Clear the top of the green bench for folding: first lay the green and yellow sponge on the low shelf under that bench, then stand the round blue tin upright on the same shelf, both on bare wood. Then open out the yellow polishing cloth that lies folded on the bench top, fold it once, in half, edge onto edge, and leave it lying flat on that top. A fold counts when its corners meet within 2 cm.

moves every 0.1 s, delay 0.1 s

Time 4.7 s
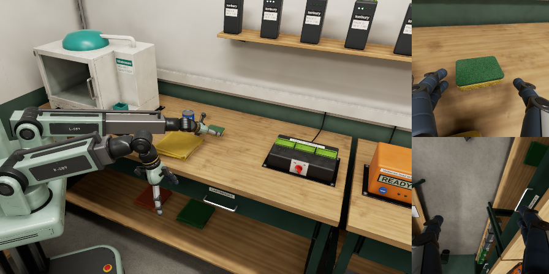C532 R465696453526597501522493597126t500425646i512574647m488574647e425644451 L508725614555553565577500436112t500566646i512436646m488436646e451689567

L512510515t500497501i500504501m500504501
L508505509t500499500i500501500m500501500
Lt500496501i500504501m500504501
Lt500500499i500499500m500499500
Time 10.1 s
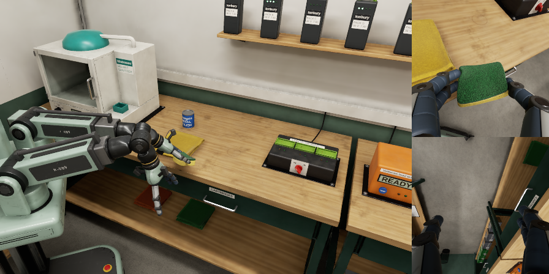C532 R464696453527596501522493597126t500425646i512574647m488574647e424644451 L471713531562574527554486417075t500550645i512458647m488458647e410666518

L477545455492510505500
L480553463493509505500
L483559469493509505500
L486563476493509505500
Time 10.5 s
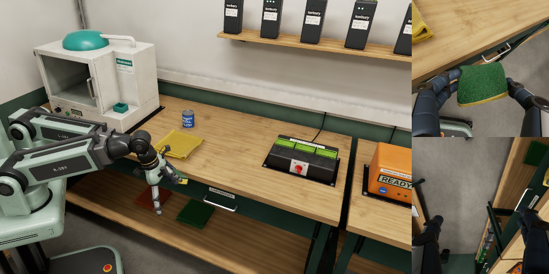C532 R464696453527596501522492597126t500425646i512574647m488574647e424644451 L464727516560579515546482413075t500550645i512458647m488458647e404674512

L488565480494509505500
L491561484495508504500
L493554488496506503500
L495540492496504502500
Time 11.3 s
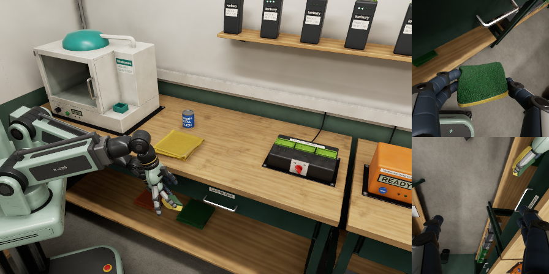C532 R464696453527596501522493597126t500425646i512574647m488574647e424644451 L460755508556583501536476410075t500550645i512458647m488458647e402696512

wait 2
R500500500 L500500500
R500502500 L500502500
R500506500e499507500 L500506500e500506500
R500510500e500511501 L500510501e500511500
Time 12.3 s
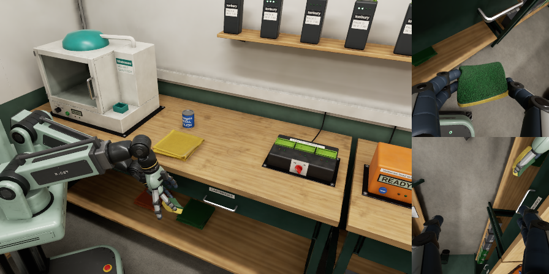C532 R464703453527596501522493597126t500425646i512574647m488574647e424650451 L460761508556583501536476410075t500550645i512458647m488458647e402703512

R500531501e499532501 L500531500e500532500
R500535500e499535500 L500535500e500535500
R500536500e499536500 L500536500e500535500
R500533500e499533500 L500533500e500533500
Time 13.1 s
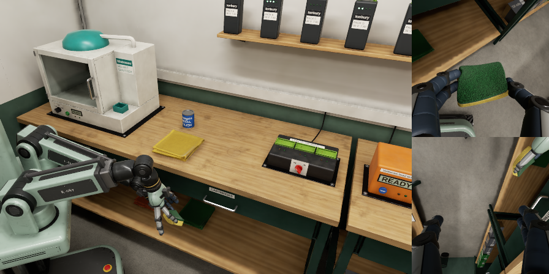C532 R464724453527596501522493597126t500425646i512574647m488574647e424671451 L460782508556583501536476410075t500550645i512458647m488458647e402723512

R500531501e499532501 L500531500e500531500
R500531501e499532501 L500531500e500531500
R500531500e499532500 L500531500e500531500
R500531500e499532500 L500531500e500532500
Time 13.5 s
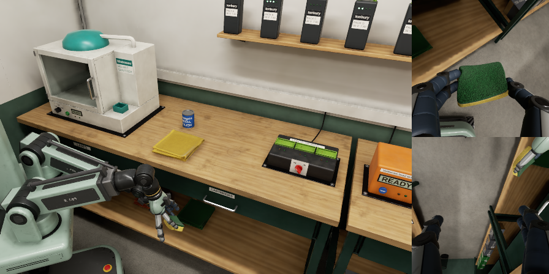C532 R464734453527596501522493597126t500425646i512574647m488574647e424681451 L460792508556583501536476410075t500550645i512458647m488458647e402733512

R500531500e499532500 L500532500e500532500
R500532500e499533500 L500532500e500532500
R500530500e499532501 L500531500e500531500
R500531500e499532501 L500531500e500531500
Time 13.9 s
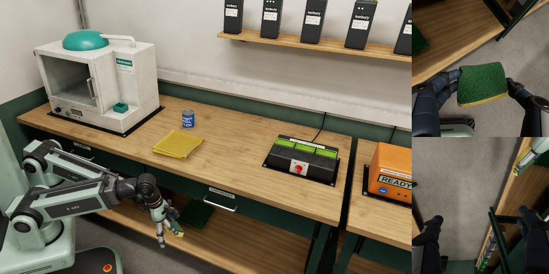C532 R464744453527596501522493597126t500425646i512574647m488574647e424691451 L460802508556583501536476410075t500550645i512458647m488458647e402743512

R500531500e499532501 L500531501e500531500
R500532501e498533501 L500532501e500532500
R500532501e498533501 L500532501e500532500
R500530501e499531501 L500530500e500531500
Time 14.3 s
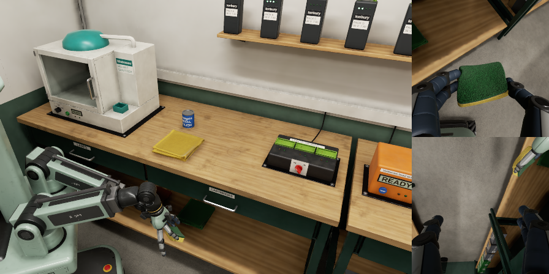C532 R464754453527596501522493597126t500425646i512574647m488574647e424701451 L460812508556583501536476410075t500550645i512458647m488458647e402753512

R499530500e498531500 L500530500e500531500
R499531500e498532500 L500531500e500532500
R500532500e498533500 L499532500e500532500
R500531500e499532500 L500531500e500532500
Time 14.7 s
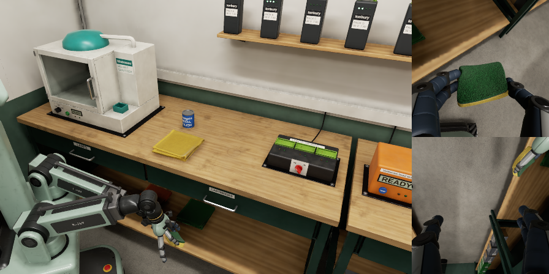C532 R464763453527596501522493597126t500425646i512574647m488574647e423711451 L460822508556583501536476410075t500550645i512458647m488458647e402763512

R500532500e499532501 L500532500e500532500
R500529500e499530501 L500529500e500529500
R500529500e499530501 L500529500e500530500
R500529501e499530501 L500529500e500530500
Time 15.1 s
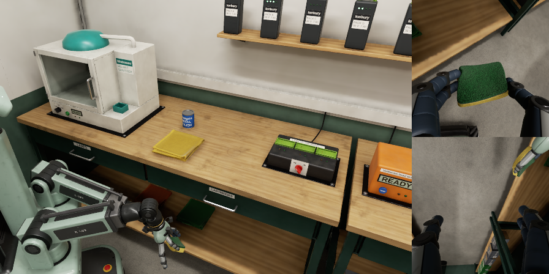C532 R464773453527596501522493597126t500425646i512574647m488574647e423720451 L460831508556583501536476410075t500550645i512458647m488458647e402772512

R500530501e499531501 L500530500e500531500
R500531501e499532501 L500531500e500531500
R500531500e499532500 L500531500e500532500
R500531500e499532500 L500531501e500532500
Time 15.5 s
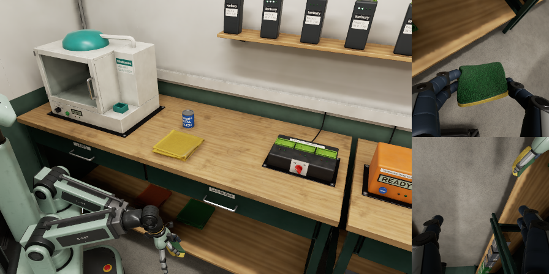C532 R464783453527596501522493597126t500425646i512574647m488574647e424730451 L460841508556583501536476410075t500550645i512458647m488458647e402782512

R500530500e499531500 L500530501e500531500
R500527500e499529500 L500528501e500529500
R500524500e499526500 L500524500e500525500
R500519500 L500519500
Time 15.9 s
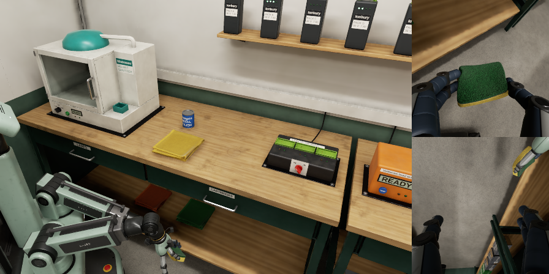C532 R464792453527596501522493597126t500425646i512574647m488574647e424739451 L460850508556583501536476410075t500550645i512458647m488458647e402792512

R500515500e499516501 L500515500e500516500
R500510500 L500510500
hold
hold
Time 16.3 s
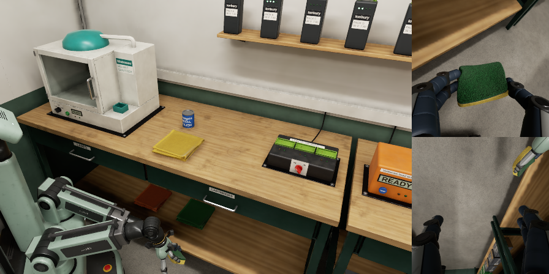C532 R464796453527596501522493597126t500425646i512574647m488574647e424743451 L460854508556583501536476410075t500550645i512458647m488458647e402795512

hold
R500501501500500499500 L504505509501504499500
L509510520502508498500
L516517534503513496500
L522522544504516494500
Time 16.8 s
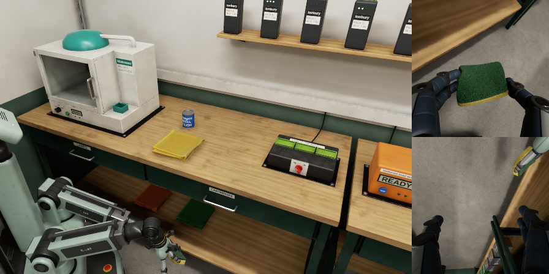C532 R464796453527596502522492597126t500425646i512574647m488574647e423744451 L461855510557582500533477409075t500550645i512458647m488458647e403797514

L526525551504517492500
L528527554505517491500
L528528556506517490500
L528529556507517489500
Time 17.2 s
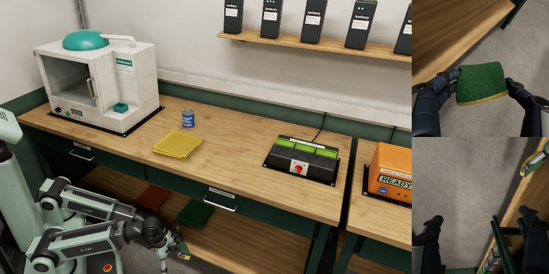C532 R464796453528596502522492597126t500425646i512574647m488574647e423744451 L468863524562578492516479404075t500550645i512458647m488458647e407805528

R500500500 L527530556507517487500
L527531556507516486500
L527532556507515486500
L526533555507514485500
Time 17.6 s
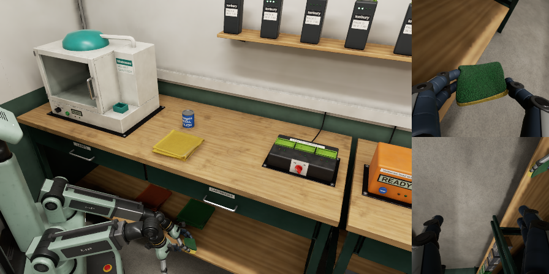C532 R464796453528596502522492597126t500425646i512574647m488574647e423744451 L478873543570570485493485401075t500550645i512458647m488458647e414821550

L525534553507513484500
L523535549507513484500
L519533543506511485500
L516529534505509488500
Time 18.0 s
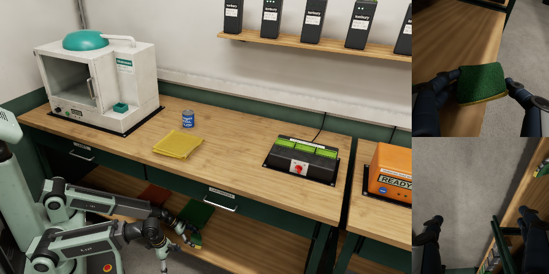C532 R464796453528596502522492597126t500425646i512574647m488574647e423744451 L484883557577561480479493402075t500550645i512458647m488458647e417832563

L513527521503505492500
L511525510
L510525502
L508525499
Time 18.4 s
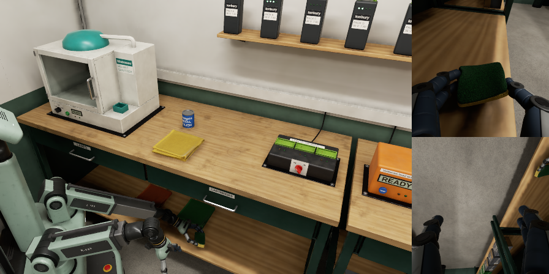C532 R464796453528596501522492597126t500425646i512574647m488574647e423744451 L489892566581553476471500404075t500550645i512458647m488458647e421845572

L506521498
L503517499m500503500
L501510499t500501501i500497501m500497501
Lt500509501i500486501m500487501
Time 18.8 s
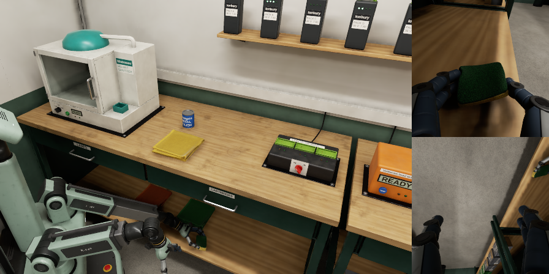C532 R464796453528596501522492597126t500425646i512574647m488574647e423744451 L491899566581553476471500404075t500550645i512458647m488458647e423851572

Lt500514500i500480499m500481499
Lt500512499i500483498m500483498
Lt500508499m500490499
Lt500503500i500496500
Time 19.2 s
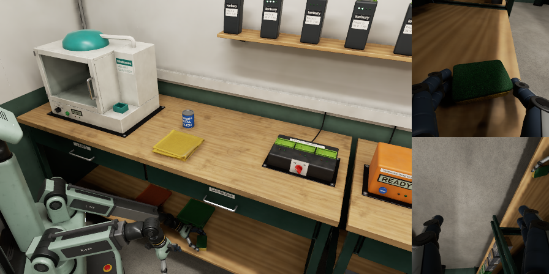C532 R464796453528596501522492597126t500425646i512574647m488574647e423744451 L491900565581553476472500404109t500564646i512438647m488438647e423853572

Lt500499500
Lt500499500
Li500501500
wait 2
L486491504
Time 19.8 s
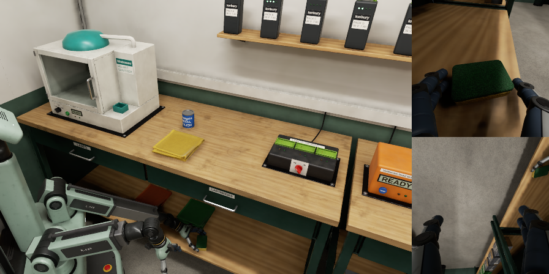C532 R464796453528596501522492597126t500425646i512574647m488574647e423744451 L491900565581553476472500404112t500565645i512436647m488435647e423852572

L472482509
L460475513
L457472512t500495500i500505500m500504500
L464469503500500503500
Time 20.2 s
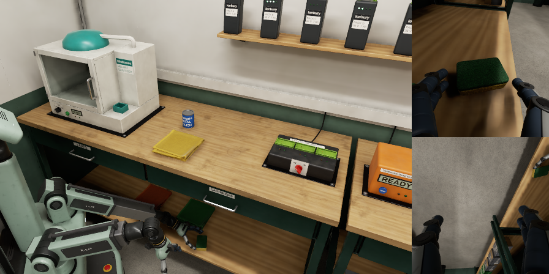C532 R464796453528596501522492597126t500425646i512574647m488574647e423744451 L483895568581553476472500404112t500565645i512437647m488436647e414847574

L472466492500499506500m500504500
L477458478501498510500m500501500
L477451468501496513500t500494501i500506501m500505501
L477445461501495514500t500500501i500503500m500502500
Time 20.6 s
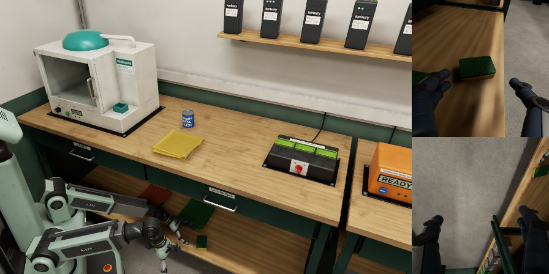C532 R464796453528596501522492597126t500425646i512574647m488574647e423744451 L475886566579557477472499404103t500560646i512441647m488440647e408837572

L476442457501495515500t500494501i500506501m500507501
L476442455501494515500t500503499i500497499m500499499
L476443453501494515500
L476444453501493514500
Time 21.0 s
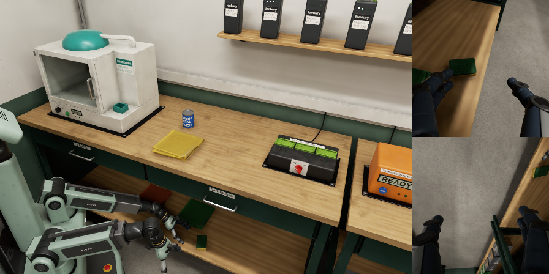C532 R464796453528596501522492597126t500425646i512574647m488574647e423744451 L467869553570569481477496403095t500556646i512445647m488444647e404815558

L475445452501493514500t500501500i500498500
L475445452501492514500
L475446451502491514500
L475447451502490513500
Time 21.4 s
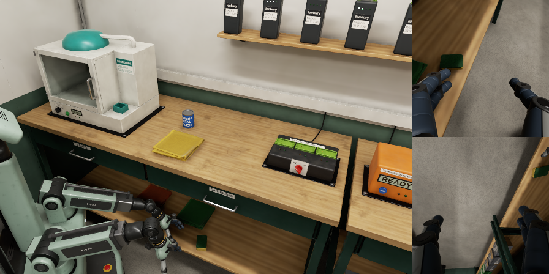C532 R464796453528596501522492597126t500425646i512574647m488574647e423744451 L459850536558580487486494401102t500560646i512441646m488441646e399791539

L475449453502490512500
L478455458502490511500
L481463465502492509500
L488475477501494506500
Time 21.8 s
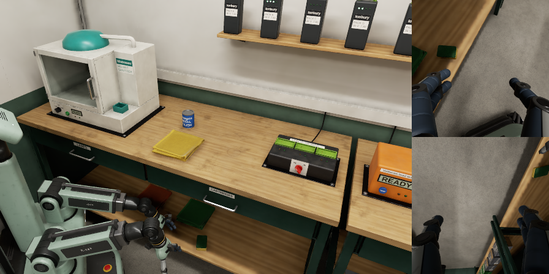C532 R464796453528596501522492597126t500425646i512574647m488574647e423744451 L451835522548587495497496400102t500560646i512441646m488441646e397777524

hold
hold
hold
hold
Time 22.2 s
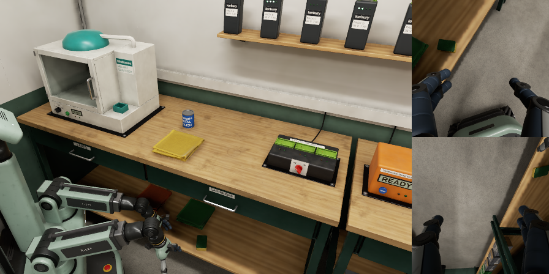C532 R464796453528596501522492597126t500425646i512574647m488574647e423744451 L449831518545589497502496400102t500560646i512441646m488441646e397774521

hold
R499498500 L500498500
R499493500e499494501 L500493500e500494500
R500486500e499487501 L500486500e499487500
R500478500e500479501 L500478500e500479500
R500471501e500472501 L500471500e500472500
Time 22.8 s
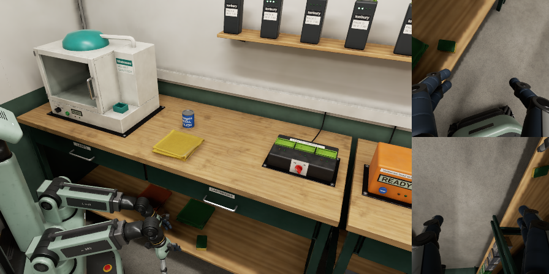C532 R464794453528596501522492597126t500425646i512574647m488574647e423741451 L449828518545589497501496400102t500560646i512441646m488441646e397770521

R500467501e500468501 L500467500e500468500
R500466501e500467501 L500466500e500467500
R500466500e500467501 L500466500e500468500
R500469500e500470500 L500469500e500470500
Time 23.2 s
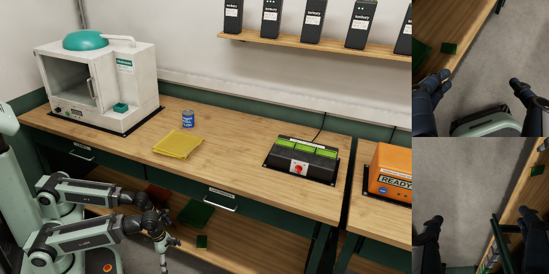C532 R464784453528596501522492597126t500425646i512574647m488574647e423731451 L449818518545589497501496400102t500560646i512441646m488441646e397760521

R500470500e500471500 L500470500e500471500
R500471500e500472501 L500471500e500472500
R500473500e500473501 L500473500e500473500
R500471500e500472501 L500472500e500472500
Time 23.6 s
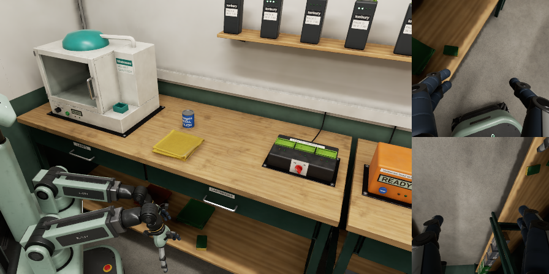C532 R464775453528596501522492597126t500425646i512574647m488574647e423722451 L449809517545589497501496400102t500560646i512441646m488441646e397751521

R500471500e500471501 L500471501e500471500
R500469500e500470501 L500469501e500470500
R500471500e500472501 L500471501e500472500
R500473500e500474501 L500473500e500474500
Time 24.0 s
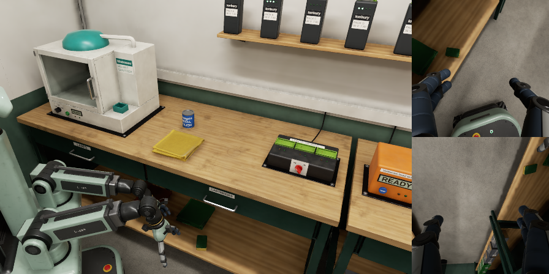C532 R464767453528596501522492597126t500425646i512574647m488574647e423715451 L449801518545589497501496400102t500560646i512441646m488441646e397745521

R500476500e499476501 L500476500e500476500
R500481500e499480501 L500480500e500479500
R500487501 L500487500
hold
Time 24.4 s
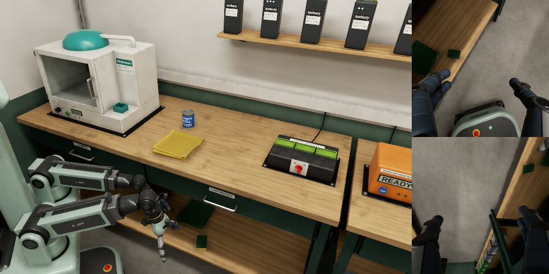C532 R464759453528596501522492597126t500425646i512574647m488574647e423707451 L449794518545589497501496400102t500560646i512441646m488441646e397737521

hold
R500498500
hold
hold
R500499500 L495490493500498501500
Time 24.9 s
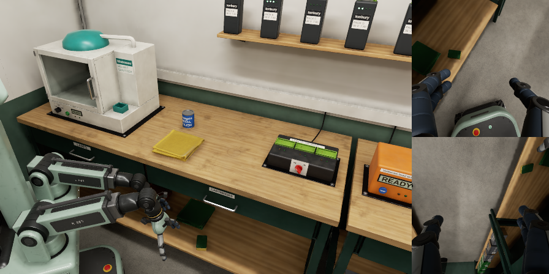C532 R464758453528596502522492597126t500425646i512574647m488574647e423706451 L449792518545589497501496400102t500560646i512441646m488441646e397735521

L490479486500496503500
R500500500 L485463480500493505500
L483450478500491506500
L483439483501490505500
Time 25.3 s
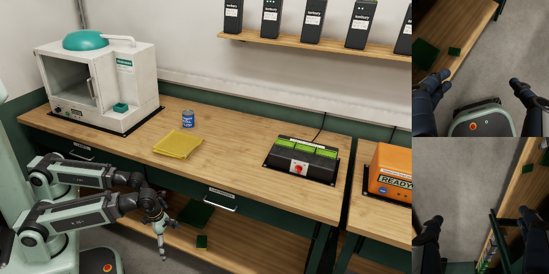C532 R464758453528596501522492597126t500425646i512574647m488574647e423706451 L445784513541591500507496400102t500560646i512441646m488441646e395728516

L485432490501490504500
L487429499502490503500
L489428507502490502500
L490428514503491501500
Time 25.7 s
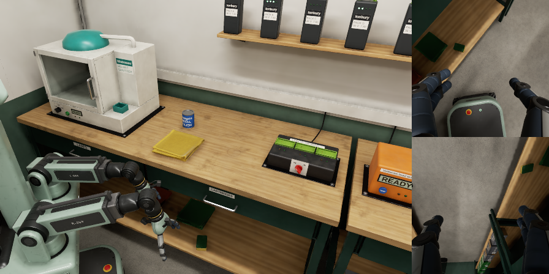C532 R464758453528596501522492597126t500425646i512574647m488574647e423706451 L441765510538592505517498401102t500560646i512441646m488441646e394715513

L492429520503491500500
L494431527503491500500
L496434532502491499500
L498438539502492499500
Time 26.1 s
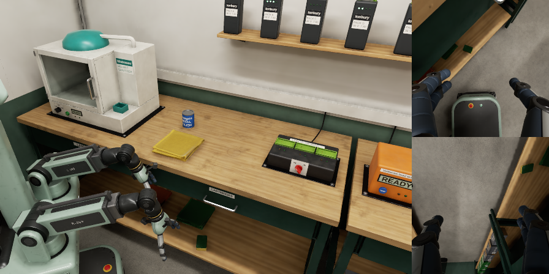C532 R464758453528596502522492597126t500425646i512574647m488574647e423706451 L439743517537592511526501404102t500560646i512441646m488441646e393698514

L500443545503492498500
L502449551503492498500
L504456557503492498500
L507463562502492498500
